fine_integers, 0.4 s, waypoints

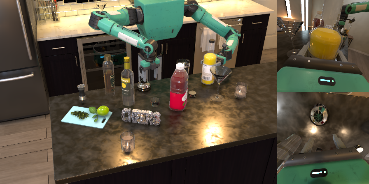R 599 -313 114, -2 -1 -100, -15 99 0, 70. L 625 84 138, 36 -93 -1, -93 -36 -1, 81. Base. Camera 2135 -982 1042, -80 31 -52, 37 93 -2
59933,-31349,11418,2400,-31154,72,6965,62544,8410,13792,14819,-10260,14695,8058,0,0,0

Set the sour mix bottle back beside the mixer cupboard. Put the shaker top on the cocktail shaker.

59933,-31349,11418,2213,-31203,-3,6965,62544,8410,13592,14765,-10213,14737,10958,-41,18,-4
